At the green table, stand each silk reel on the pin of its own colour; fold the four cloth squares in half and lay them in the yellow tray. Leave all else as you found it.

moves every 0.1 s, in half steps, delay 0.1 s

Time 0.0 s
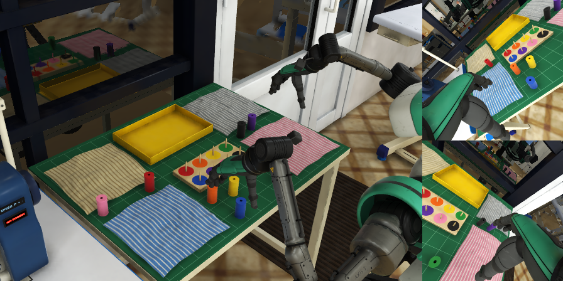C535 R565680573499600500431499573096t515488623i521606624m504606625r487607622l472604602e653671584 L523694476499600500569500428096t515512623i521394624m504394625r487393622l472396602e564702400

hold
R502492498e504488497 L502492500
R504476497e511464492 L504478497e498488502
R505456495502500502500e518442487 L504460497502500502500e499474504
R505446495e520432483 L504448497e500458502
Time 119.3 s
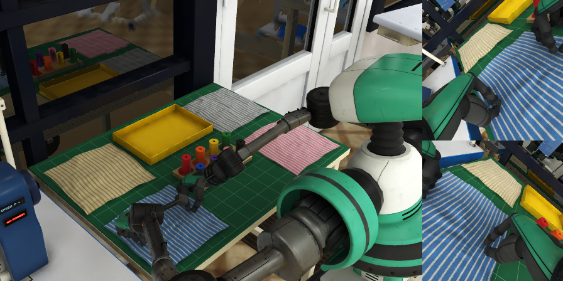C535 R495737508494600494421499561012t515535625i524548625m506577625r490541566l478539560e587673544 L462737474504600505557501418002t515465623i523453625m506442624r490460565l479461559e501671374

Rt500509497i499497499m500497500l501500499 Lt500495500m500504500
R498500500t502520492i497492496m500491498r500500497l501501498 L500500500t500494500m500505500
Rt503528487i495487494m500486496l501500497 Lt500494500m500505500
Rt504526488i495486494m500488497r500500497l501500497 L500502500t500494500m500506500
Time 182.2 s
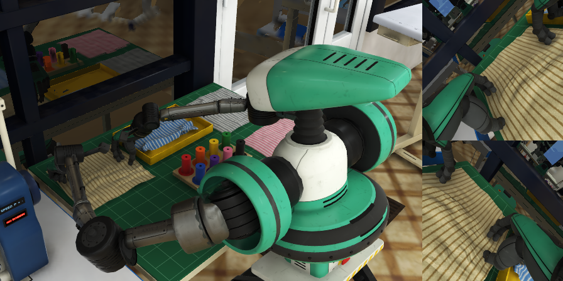C535 R440736562500600500417500555026t515526624i524568626m506568625r490540566l478539560e545676549 L403737525498600502554502416053t515488624i523420626m506419625r490460566l479461559e452693428

Li500502500m500501500r499500500
L500504500t500493499i500505499m500503499r500500499l500500499
Lt500499500i500501500m500501500r501500500l501500500
Lt500494500i500502500m500502500
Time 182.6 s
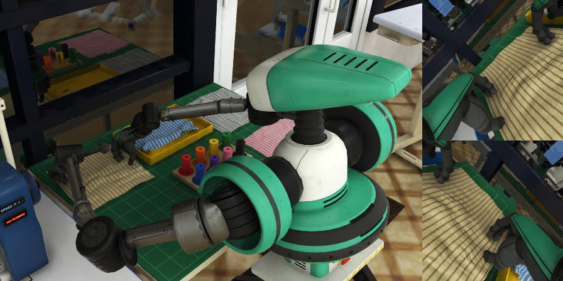C535 R440736562500600500417500555026t515526624i524568626m506568625r490540566l478539560e545676549 L403737525498600501554502416047t515486624i523425625m506423625r490460565l478461559e452693427

Ri499500500 Lt500497500i500499500m500500501r500500501l500500501
Lt500496500i500502500m500501500
Li500499500m500499500
Lt500496500
Lt500495500
hold
Ri500499499 L500504500500500500500t500494500m500501500
L498504500496500499500t500493500
Lt500493499
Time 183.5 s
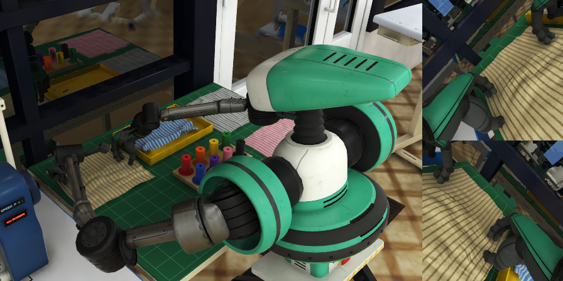C535 R440736561500600500417500555026t515526624i523567625m506568625r490540566l478539560e545676549 L403737525499600500554501416046t515485625i523424626m506423625r490460566l478461560e452693428

Ri500501501 L498504502498500498500
L500504500m500499500
hold
Lt500502501
Lt500498501i500504500m500504501
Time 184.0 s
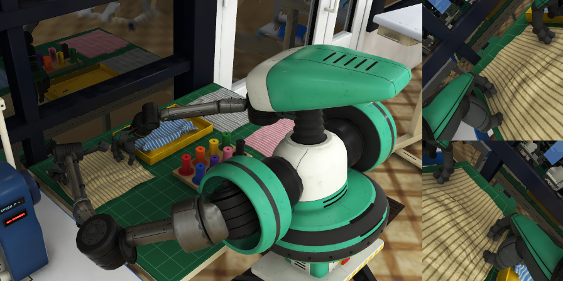C535 R440736561500600500417500555026t515526624i523567626m506568625r490540566l478539560e545676549 L403737525500600499554500416040t515480624i523424625m506424625r490460566l478461560e452692429

Lt500497500i500502500m500502500r500500499l501500499
Lt501492498i500505499m500504499r500500497l501500497
R500500500 Lt501491498i500505499m500505499
Lr500500497l501500497
Ri501501500 Lr500500497l501500498
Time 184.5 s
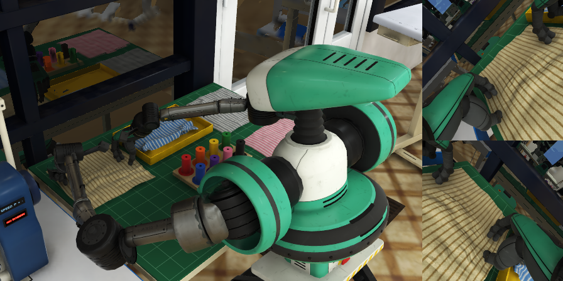C535 R440736561500600500417500555026t515526624i523567626m506568625r490540566l478539560e545676549 L403737525500600499554500416030t516473623i523429625m506427625r490460564l479461557e452692429

Lt499507502i500498501m500501501r500500502l500500502
Lr500500502l500500502
Lr500500502
Ri500501500 Lt500498500i500504500m500505500r500500502l500500502
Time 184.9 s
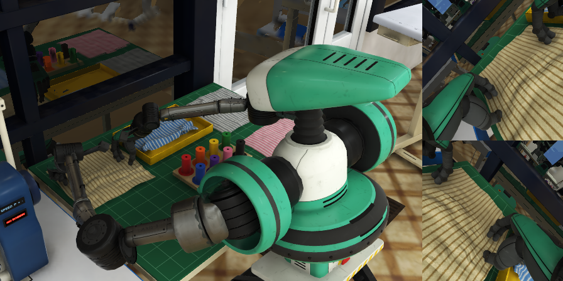C535 R440736562500600500417500555026t515526624i524568625m506568625r490540566l478539560e545676549 L403737525500600500554500416031t515475624i523429625m506428625r490460564l479461558e452692429

Lt500498500i500501500m500501500
Lt500493499i500503499m500503499r500499500l500500501
Lt501490498i500504499m500505498r500500497l500500497
Ri499501500 Ll501500497
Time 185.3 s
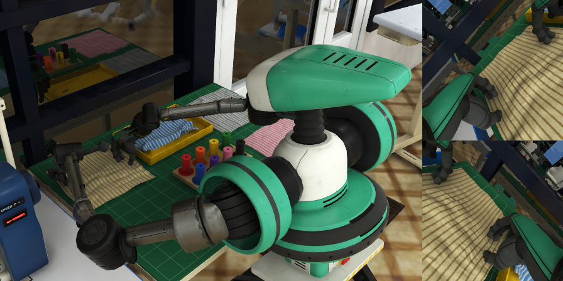C535 R440736562500600500417500555027t515526624i524568625m506568625r490540566l478539560e545676549 L403737525500600499554500416024t515470624i523433625m506430625r490460565l479461559e452692429

Lr500500497
Li500503500m500502500r500500497l501499498
Ri500499500 Lr500500497l500500498
Lt499508502i500500501m500499502r500500504l500501504
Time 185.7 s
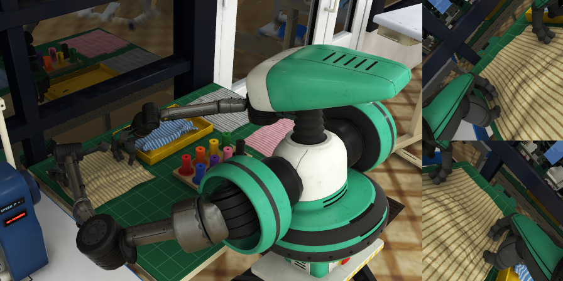C535 R440736562500600500417500555027t515526624i523569625m506568625r490540566l478539560e545676549 L403737525500600500554500416017t516465622i524433625m506434624r490460561l479460556e452692429

L500498498m500499501r499499504
L500492498m500500501r499499504
R500502500 L500490500r500500502
hold
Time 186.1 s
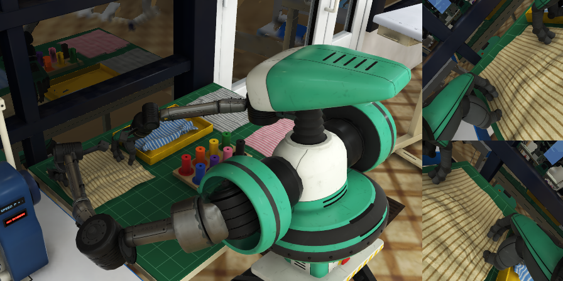C535 R440737562500600500417500555026t515526624i523568625m506568625r490540566l478539560e545676549 L403736525500600499554499416024t515473624i524433626m506433625r490460565l479461560e452692429

hold
R500500500m501500500
R504500497t500501500m500499500 Lt500505500i500495500m500495500
R505500495t500506499i500497499m500497499r500500499l501500498 Lt500511500i500489500m500489500
Rt501508498i500496499m499496499r500500497l501500497 Lt500513500i500488500m500487500
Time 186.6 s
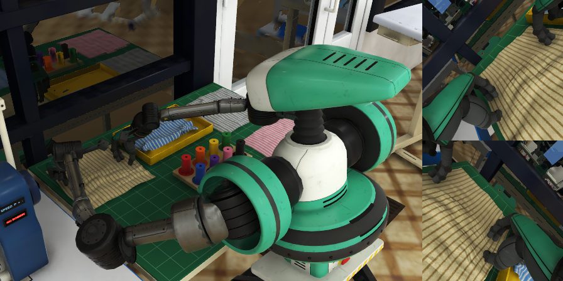C535 R440737561500600500417500555026t515527624i523568625m507567625r490540566l478539560e545676550 L403736525500600499554499416030t515476625i524430626m506430625r490460566l479461560e452692429

Rt500500501i500499500m500499500r500500501l500499500 Lt500509500
R502498500t500499500r500500501l500500501
Rt500503500i500499500m500498500r499500500l500501500 Lm500499500
Rt500499500i500501500m500500501r500500501l500500501
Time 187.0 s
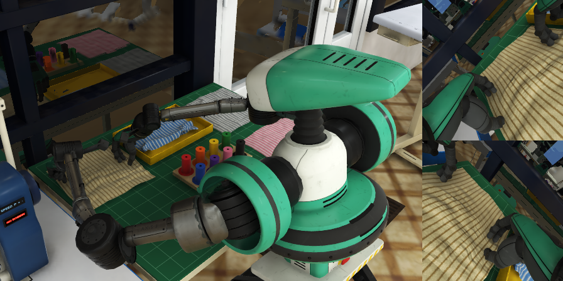C535 R440737561500600500416500555020t515530624i523566625m506565625r490540566l479539559e545675550 L403736525500600499554499416051t515486625i524420626m506419626r490460566l479461560e452692429

Rt500499501i500499501m500498501r500500501
R504500497t500499501i500501501m500499500r500500501
R505500495t500505499i500497500m500497499r500500498l500500499
Rt499500500i500498500m500499500r499500500l501500500
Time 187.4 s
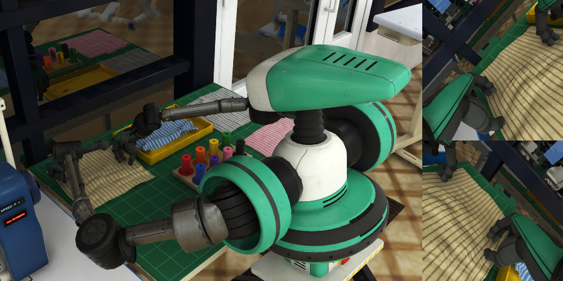C535 R441736561500600500416500555019t515531624i523566626m506564625r490540566l479539560e546675550 L403736525500600499554499416052t515487625i524420626m506419626r490460566l479461560e452692429

R502500498t500503499i500496499m500497499r500500499l500500499
Rt500498501m500500501r500500501l500500501
Rt500502499i500497499m500499499l500501500
Rt500499500i500499500m500501500l500500501
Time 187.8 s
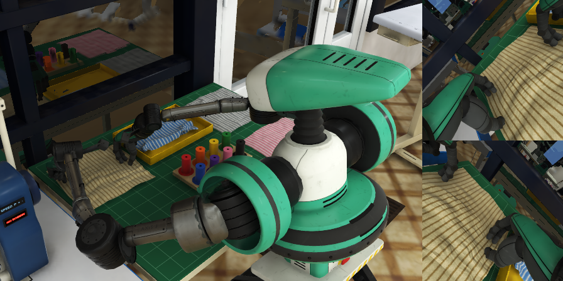C535 R441737560500600500417500555013t515533624i524562625m506561625r490540566l478539559e546675551 L403736525500600499554499416052t515487625i524420626m506419626r490460566l479461560e452692429

Rt500499500
Rt500498501
R502498500t500492501i500507501m500507501 Lt500505500i500495500m500495500
R502494500t500487500i500513500m500512500 L498500500502500500500t500510500i500489500m500490500
R500494500t500483500i500517500m500516500
R498496500500500502500t500482500i500517500m500517500
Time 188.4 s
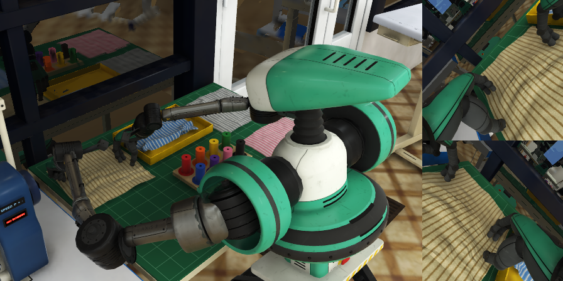C535 R441736560500600500416500555033t515523624i524571625m506571625r490540566l478539560e546675551 L403736525500600500554500416066t515494625i524412626m506412626r490460566l479461560e452692429

R498496498t500483500i500517500m500517500 L500498500
R500498500
hold
hold
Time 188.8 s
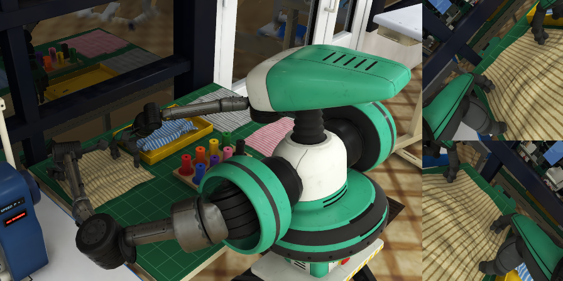C535 R441735560499600500416500555072t515503624i524591625m506590625r490540566l478539560e546675551 L403736525500600500554500416072t515497625i524409626m506410626r490460566l479461560e452692429

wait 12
R500500498 L500502500
R500502498502500502500 L500504500500500502500
R500504500 L500506500
R500504500 L500504500
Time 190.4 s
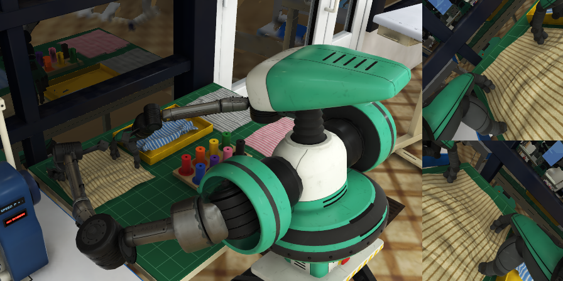C535 R441736560499600501416499555073t515503624i524591625m506591625r490540566l478539560e546675551 L403736525499600500554500416072t515497625i524409626m506410626r490460566l479461560e452692429

R500504500 L500504500
L502504500
L502502500
hold
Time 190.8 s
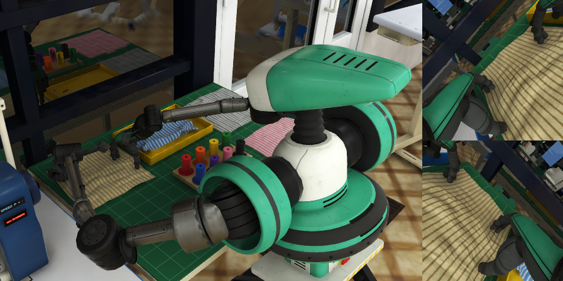C535 R441737560499600501417499555073t515503624i524591625m506591625r490540566l478539560e546675551 L403737525499600500554501416072t515497625i524409626m506409625r490460566l479461560e452693429

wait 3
R500502500
hold
hold
Rt500503500i500499500m500499500l501500499 Li500498500
Rt500508500i500496500m500496500r500500498l501501498 Lt500496500i500500499m500502500r500500499l500499499
Rt500510500i500495500m500495500r500500497l501500497 Lt501491500i500503500m500505500r500500497l500500497
Rt500510500m500495500r500500497l501500497 Ll501500497
R498502502i500497500r500500497 Lt500491500i500504500m500506499r500500497l501500497
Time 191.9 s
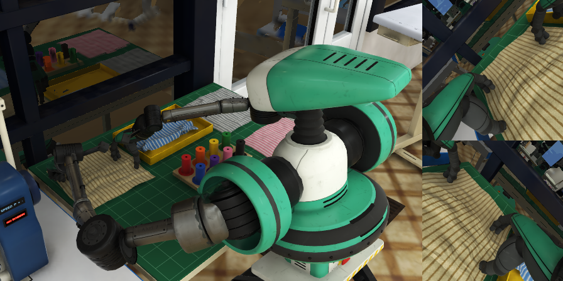C535 R441737560499600501416499555065t515507624i524587625m506587625r490540564l479539558e546676551 L403737525499600500554501416067t515493624i524411626m506411625r490460564l479461558e452693429

R498502502500500500500t500505500m500497500r500500497l500500498 Lt500495500m500505500r500500497l501500497
Rr500501498l500501498 Lr500500497
Ri500499500l500501499 Lt500497500i500501500m500502500r500499498l500499498
Rt500502500r500501500l500500501 Ll499499500
Rm500499500r500500501 Lt500498500r499499500l500499501
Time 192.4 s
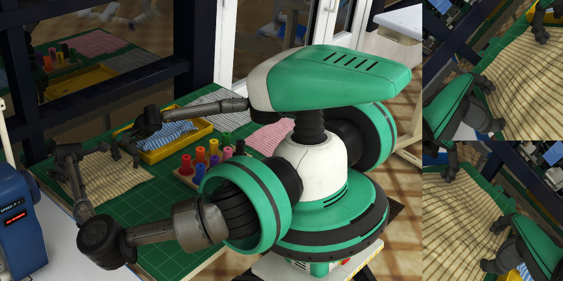C535 R441737560499600501416499555060t515510624i523584625m506584625r490541561l479540555e546676551 L403737525499600500554500416059t515490625i524414626m506416625r491460560l479460555e452693429

Rt501500500i500501500m500501500r500500502l500500502 Lt500501500i500499500m500499500r500500502l500500502
Rt500497500i500503500m500503500r500501503l501499502 Lt500503500m500497501r500500504l501501503
Rt500497500r500501503l501499503 Lt500504500i500498500m500496501l500502503
Rt500496500m500503500r500500502l500500502 Lt500504500i500499500r500499503
Ri500501500m500502500r500500502 Lt500504500m501495500r500500502l500500502
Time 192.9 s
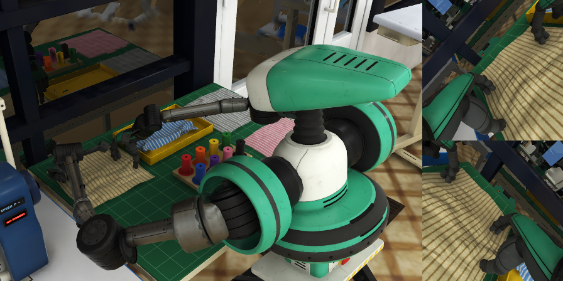C535 R441737560499600501416499555063t515509624i524587625m506587625r490541564l479539558e546676551 L403737525499600500554500416062t515492625i524413626m506415625r490460564l479462558e452693429

Rt500496500m500502500r500499501l500500501
Rt500496500m500501500 Lt500503500m501495500
Rt500495500
hold
Rt500495500
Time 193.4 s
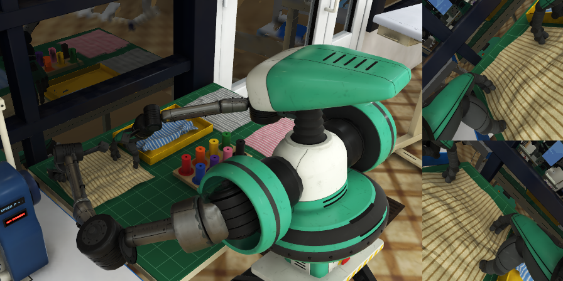C535 R440737560499600501417499555066t515507624i524587625m506588625r490540566l479539560e546675551 L403737525499600500554500416066t515494625i524413626m507412625r490460566l479461560e452693429

hold
Lm499498501
hold
Lm499499501
Lt500503499m500499500
Rt500498500 Lt500496500i500502500m500502500l500500499
Rt500504500i500498500m500498500l500500499 Lt501490500i500504500m500504499r500500497l501500497
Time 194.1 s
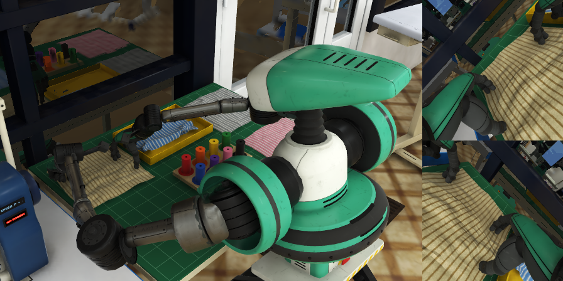C535 R441737560499600501416499555067t515506625i524587625m506588625r490540566l479539560e546676551 L403737525499600500554501416068t515495624i524413626m506412625r490460566l479461559e452693429

Rt500509500i500495500m500495500r500500497l500500497 Li500504500m500505499
Rl501500497 Lt500491500i500504500m500506500r500500497l501499497
Rt501509500i500496500m500496500r500500497 Lt500494500i500503500r500500497l501500497
Rt501506500i500497500m500497500r500500497l501501497 Ll500500498
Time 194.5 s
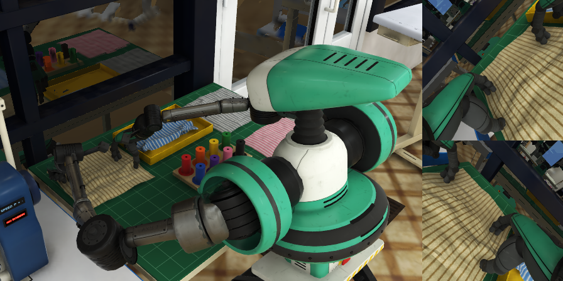C535 R441737560499600500416499555058t515510625i524582625m506584625r491540563l479539557e546676551 L403737525499600500554500416055t515488624i524418626m506417625r491460562l479461555e452693429

Rt501505500 Li500502500m500502500r499499498l500499499
Rt501504500r499501498l500501498 Lt500498500
Rt500503500 Lm500502500r500499501l500499501
Rr500501500l500500501
Rt500502500i500501500m500501500r500500502 Lt500500499i500499500m500500501r500500502l500500502
Rt500501500i500503500r500501503l500500503 Lt500502500i500497500m500498500r500501503l501501503
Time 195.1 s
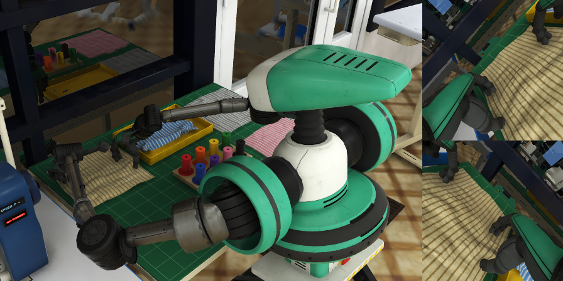C535 R441737560499600500416499555057t515510625i524580625m506582625r490541560l479540555e546675551 L403737525499600500554500416053t515488625i524420626m506419625r490459561l479460555e452693429

Rt500499500i500504500m500502500r500500504l500500503 Lt500503500i500496500m500497500r500502504l500501504
Rr500500502l500500503 Lm500496500r500501503
Rr500500502 Lt500503500m500496500
Rr500500502
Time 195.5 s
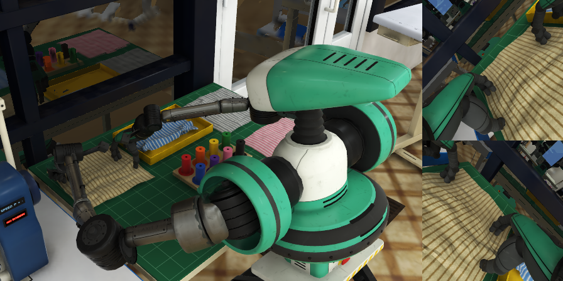C535 R441737560499600500416499555060t515509625i524584625m506584625r490541565l478540559e546675551 L403737525499600500554501416058t515489624i524416626m506416625r490460565l479461559e452693429

Rl500499501 Lt500503500m500497500r500500501
Rr500499501 Lt500503500
Rt500501500 Lt500503500
Lt500503500m500499501
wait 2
Rt501501499
Rt500504500i500496500m500496500 Lt500496500i500503500m500503500
Rt500505500i500495500 Lt500495500i500504500m500505500
Rt500503500i500499500m500499500 Lt500495500i500504500
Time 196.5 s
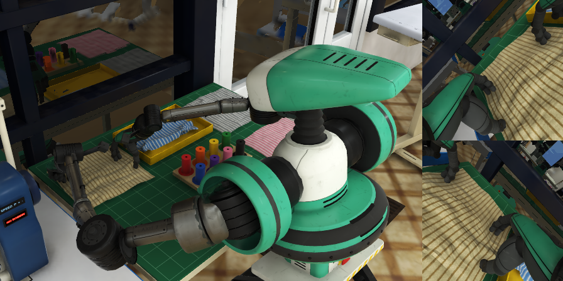C535 R441737560499600501416499555059t515509624i524583625m506583625r490540566l478539559e546676551 L403737525499600500554501416059t515491624i524417626m506415625r490460566l479461559e452693429

Rt501508500i500498500m500498500r500500499l501500499 Lt500499500i500501500m500501500
Rt501511500i500497500m500496500r500500497l501501497 Lt500494500i500502500m500503500r500499499l500500499
Lt500490499i500504499m500505499r500500497l501500497
Rt501510499i500497499m500496499r500500497l501500497
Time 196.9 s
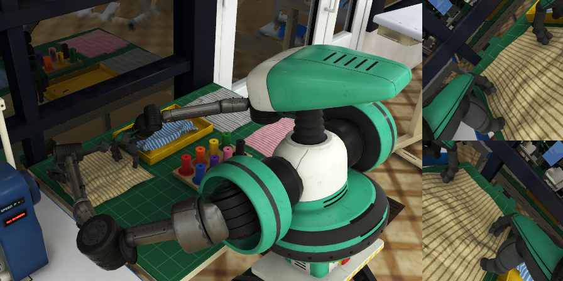C535 R441737560499600500416499555050t515514625i524579625m506579625r490540564l479540557e546675551 L403737525499600500554501416050t515485624i524422625m506418625r490460565l479461558e452693429

Rt500509499i500497499m500497499r500500497l500500498 Lt500493499i500504499m500506499r500500497l501499497
Rt500499500i500501500m500502500r500500499l500500499 Lt500497500i500503500r500500497
Rr500501504l500500502 Lt500498500r500500497l500500498
Rt500496501r500501504 Lr500499498l500500498
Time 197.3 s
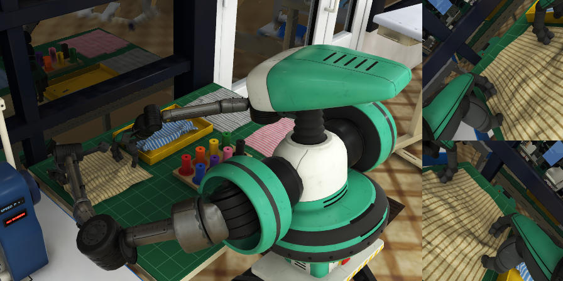C535 R441737560499600500416499555047t515516624i524578625m506579625r490540563l479540556e546676551 L403737525499600500554500416041t515481624i524426625m506424624r491460561l479460555e452693429

Lt500499500l500500499
Rr500499501l500500502 Lr499499501l500500501
R500500500t499496500 L500500500t500500501l500500502
Lr500500502
Rl500500501 Lt500499500l500500502
Li500501501m500501501r500500501
hold
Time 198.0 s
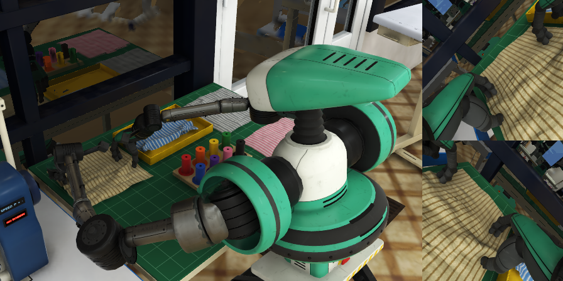C535 R440736560499600501416499555050t515514625i524579625m506579625r490540566l479539559e546675551 L403737525499600500554500416040t515481624i524426625m506424625r490459563l478460557e452693429

Li500501500
Lm500501500r500500501l501501500
hold
Rt500505499i500495500m500496500 Ll500500501
Lr500500501l500500501
Rt500505500m500496500 Li500499500r500500502l500500502
Rt500503500i500499500m500499500
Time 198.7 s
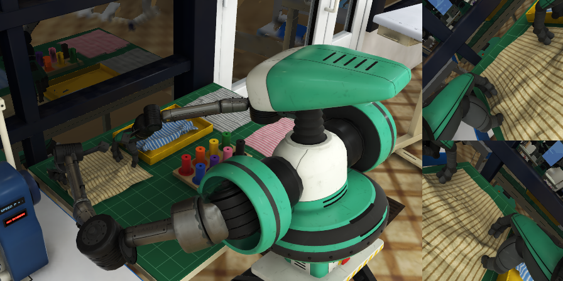C535 R441737560499600501416499555043t515517624i524574625m506576625r490540566l479539560e546675551 L403737525499600500554501416039t515481624i523427625m506425625r490459564l479461558e452693429

Rt500507500i500497500m500497500r500501498l500500498 Lm500502500
Rt501509499i500496500m500497500r500500497l501500497
Rt500508499m500496500
Rt500497500i500502500m500501500r500500502l500500502
Rr500500502l500500502 Lm500502500
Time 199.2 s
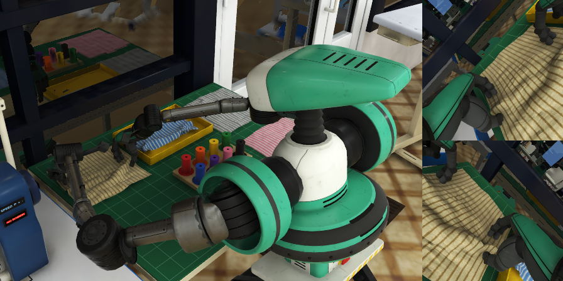C535 R441737560499600501416499555031t516525624i523570625m506572625r491540563l479539557e546675551 L403737525499600500554501416040t515481624i523426625m506425625r490459565l479461559e452693429

Ri500503500
Rt500498500i501500500r500500501l500500501
R500500500t500504500i500496500m500496500 L500502500t500495500i500504500m500506500
R498502500 L498502502
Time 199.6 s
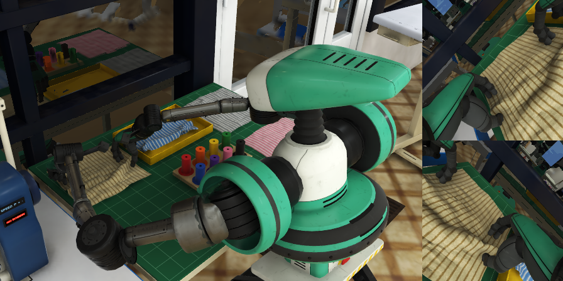C535 R440737560499600501416499555038t515520624i524573625m506574625r491540566l479539559e546675551 L403737525499600500554501416039t515481624i523426625m506425626r490459565l479461559e452693429

R496502503i500496500m500496500 L498502502i500504500
R496502503t500504500m500497500 L498504502i500501500m500502499
R496502503i500499500m500499500l500500499 L499502504t500494499i500502500m500504499r500500499l500500499
R495502505t501509498i499497499m500497499r500500497l500500497 L497502505t501491498i500503499m500505498r500500497l501500497
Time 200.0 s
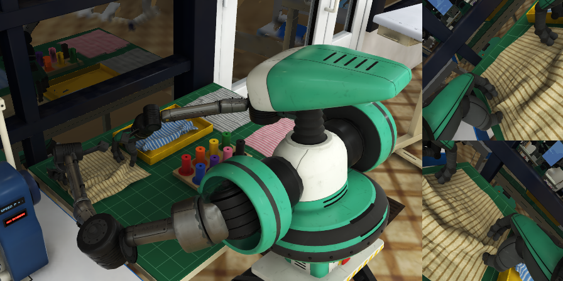C535 R440737561499600501416499555031t515522624i524568625m506569625r491540566l479539560e545676550 L402737526499600500554501416032t515477624i523431625m506429625r490459565l479461559e452693430

Rt501509498i499496499m500497499l501500497 Lm500504499
Rr500500497 Li500503500m500503500r500500497l501499497
R500500500t500497501i500502501m500502501r499500502l500500502 L500500502m500502500r500500497
Rt500500501i500501501m500500501r499500502l500500502 Lt500497500i500502500l500500498
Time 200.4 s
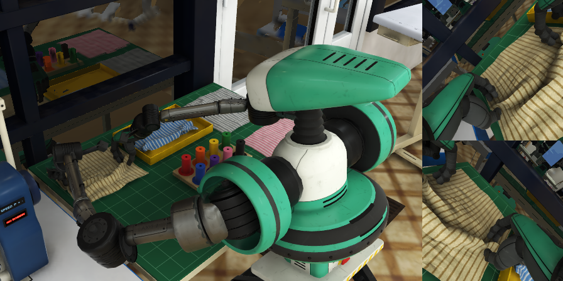C535 R439737561499600501416499555022t516529623i523566625m506566624r490540563l479539557e545676550 L402737526499600500554500416019t516469622i523434625m506434624r490459561l479460555e452693430

Rt500504500i500499500m500498500r500501498l500501498 Lt499500501r500500497l500500498
Ri500498499m500496499r500500497l501500497 Lt499501501l500500498
Rt500503500i500498500r500500497l501500498 Lt499502501m500500501r500499499l500499499
Rt499495501i501502501m500503501r500500499 Lt500502501r500499501l500500501
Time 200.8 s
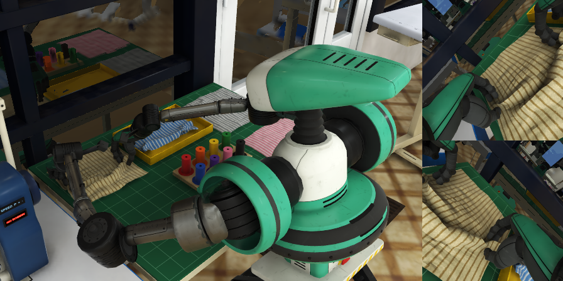C535 R439737561499600501416499555018t516531623i523564624m506564624r490540562l479540556e545676550 L402737527499600500554501416018t516468623i523435625m506435624r490459559l479460553e452693430

Rt499499501i501500501m500499501r500500504l500499504 Lt499500500i500501500m500501500r500500502l500500502
R498500502t499501501i500496500m500497501 Lt500496499i500503500m500503499r499500500l500500501
Ri500496500l500500503 L498502502t500495499m500504499r499499498l500499498
R498502502t500503499m500499499 Li500503500
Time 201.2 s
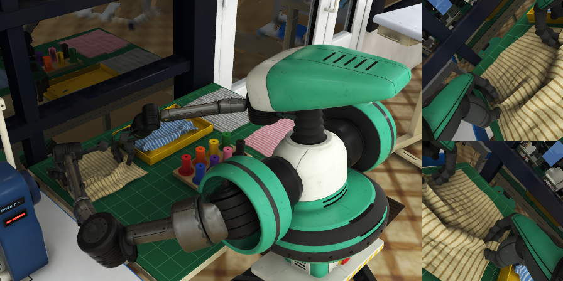C535 R439736561499600501416499555017t516530625i524562625m506562625r490540566l479539559e545676549 L402737527499600500554501416013t515466623i524437625m506437624r490459559l478459554e452693431

R496502503t500509498i500496499m500497499r500501498l500501498 L499500504t500497499m500502500r500499498
R496502503t500510497m500496499r500500497l501500497 L499500504t500497499i500502500m500502500r500499498l500499498
R494502503m500497499r500500497l501500497 L497500505i500502500
Rt500505499r500500497l501500497
